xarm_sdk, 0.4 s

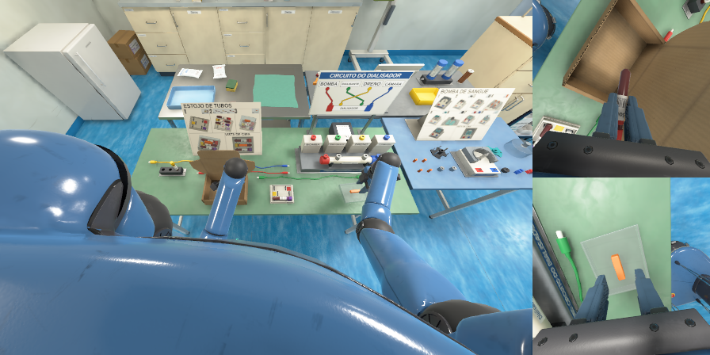R 598 -314 916, 0 0 -100, -95 -31 0, 40. L 406 279 1008, 24 32 -92, 65 65 40, 15. Base. Camera 92 20 1714, 45 15 -88, 31 -95 0
right.set_servo_cartesian([598.4, -314.0, 915.7, 179.9, 0.0, -72.0])
right.set_gripper_position(363)
left.set_servo_cartesian([406.2, 279.2, 1008.3, 156.5, -2.8, 136.1])
left.set_gripper_position(134)
base.move(0.0, 0.0, 0.0)

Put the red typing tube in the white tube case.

right.set_servo_cartesian([598.6, -314.2, 915.4, 179.9, 0.1, -72.0])
left.set_servo_cartesian([440.7, 194.7, 972.8, 159.6, -13.1, 128.6])
left.set_gripper_position(113)
base.move(0.1, -0.2, 0.0)
